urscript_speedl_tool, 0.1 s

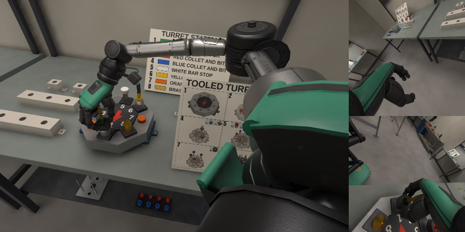R -200 389 389, 2 100 2, -74 3 -68, 34, tips 14 19 124, 24 69 126, 6 68 125, -9 40 59, -21 39 53. L -576 220 -143, 0 100 -2, 78 -1 -62, 43, tips 15 -17 125, 24 -76 125, 6 -76 125, -10 -41 66, -22 -39 59. Base. Head -51 38. Camera 511, 5 66 75, 100 -8 0

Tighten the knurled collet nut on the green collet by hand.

speedl(in_tool([-0.009, 0.004, -0.005, 0.00, 0.03, 1.67]), a=5) # right
rq_move(205) # right
set_thumb([0.000, 0.000, 0.000]) # right
set_index([0.000, 0.000, 0.000]) # right
set_middle([0.000, 0.000, 0.000]) # right
set_ring([0.000, 0.000, 0.000]) # right
set_little([-0.003, 0.011, -0.007]) # right
speedl(in_tool([0.000, 0.000, 0.000, 0.00, 0.00, 0.00]), a=5) # left
rq_move(140) # left
set_thumb([0.000, 0.000, 0.000]) # left
set_index([0.000, 0.000, 0.000]) # left
set_middle([0.000, 0.000, 0.000]) # left
set_ring([0.000, 0.000, 0.000]) # left
set_little([0.000, 0.000, 0.000]) # left
set_base([0.000, 0.000, 0.00])
set_head([0.00, 0.00])
